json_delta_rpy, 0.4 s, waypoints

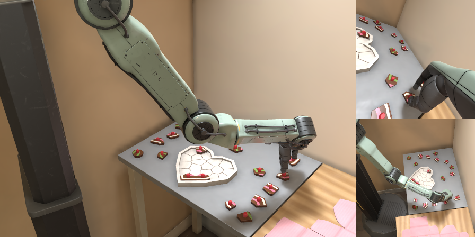R 658 9 865, -2 0 -100, 57 82 -1, 11, tips 19 35 149, 21 77 150, 8 53 89, -13 48 80. Camera -115 -803 1719, 35 78 -52, 90 -43 -4

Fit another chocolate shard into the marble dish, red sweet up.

{"arm": {"position": {"x": 19.8, "y": -7.2, "z": -7.1}, "rotation": {"roll": -0.3, "pitch": -0.9, "yaw": -5.1}, "grip": 0.10, "thumb": {"thumb_x": -0.1, "thumb_y": 0.1, "thumb_z": 0.0}, "index": {"index_x": -0.1, "index_y": 0.2, "index_z": 0.0}, "middle": {"middle_x": -0.1, "middle_y": 0.2, "middle_z": -0.2}, "ring": {"ring_x": 0.0, "ring_y": -0.1, "ring_z": -0.5}}}
